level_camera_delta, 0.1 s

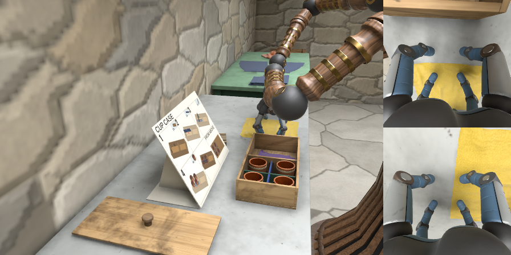R 426 595 1621, 2 100 6, -87 5 -48, 88, tips 0 -54 179, 53 0 179, 0 53 179, -54 0 179. L 340 592 1338, -1 100 -7, -87 -4 -48, 88, tips 0 54 179, 54 0 179, 0 -54 179, -54 0 179. Base. Camera 624, -1 38 93, 100 3 0

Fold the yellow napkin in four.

R499501499500500500500t500500500i500500500m500500500r501500500 L498501500500500500499t500500500i500500500m500500500r500500500 B500500500
